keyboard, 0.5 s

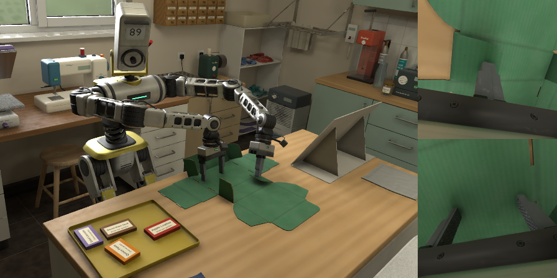R 77 739 1350, 13 98 -13, -70 0 -72, 90. L 253 720 1345, -9 90 -43, -68 -37 -64, 0. Base. Camera 756, 3 40 92, 100 -8 0

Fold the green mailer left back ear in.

L> d36 r27 w37 i1 e1 l1
